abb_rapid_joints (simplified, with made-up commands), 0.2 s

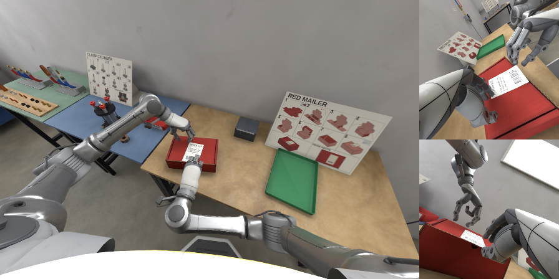R joints 24 2 -86 92 -63 -100 98, 457 115 99, 76 -2 -65, 64 -18 75, 18, tips 16 34 134, 25 67 135, 7 68 135, -11 43 72. L joints 35 46 -32 106 84 -76 -41, 588 189 107, 1 -2 -100, -5 100 -2, 34, tips 14 -26 134, 26 -76 135, 7 -76 135, -11 -44 72. Torso joints 776. Base. Head 6 50. Camera 131 11 670, 64 7 -77, 11 -99 0
T_ROB_R: MoveAbsJ [24.1,1.9,-85.8,91.7,-63.0,-100.1,98.3], v10, fine, tool0;
T_ROB_R: g_MoveTo 17.9;
T_ROB_R: Set_thumb [15.7,33.6,134.4];
T_ROB_R: Set_index [25.4,67.4,135.5];
T_ROB_R: Set_middle [6.8,67.9,135.1];
T_ROB_R: Set_ring [-10.9,43.4,71.6];
T_ROB_L: MoveAbsJ [35.1,45.8,-32.3,105.9,83.8,-76.1,-40.7], v10, fine, tool0;
T_ROB_L: g_MoveTo 34.0;
T_ROB_L: Set_thumb [14.5,-25.8,134.1];
T_ROB_L: Set_index [25.8,-76.0,135.3];
T_ROB_L: Set_middle [6.6,-76.0,135.4];
T_ROB_L: Set_ring [-10.5,-43.5,71.5];
Set_torso [776.2];
Set_base [0.0,0.0,0.0];
Set_head [6.1,49.9];

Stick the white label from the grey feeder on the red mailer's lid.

T_ROB_R: MoveAbsJ [25.2,3.4,-86.0,94.0,-58.7,-97.6,91.0], v50, fine, tool0;
T_ROB_R: g_MoveTo 18.0;
T_ROB_R: Set_thumb [16.0,33.7,134.4];
T_ROB_R: Set_index [25.7,67.3,135.8];
T_ROB_R: Set_middle [7.0,68.2,135.5];
T_ROB_R: Set_ring [-10.9,44.1,71.5];
T_ROB_L: MoveAbsJ [34.7,47.4,-31.4,104.8,87.1,-77.5,-45.6], v100, fine, tool0;
T_ROB_L: g_MoveTo 34.4;
T_ROB_L: Set_thumb [14.0,-26.1,133.7];
T_ROB_L: Set_index [25.6,-75.9,135.7];
T_ROB_L: Set_middle [6.6,-76.1,135.5];
T_ROB_L: Set_ring [-10.5,-43.5,71.8];
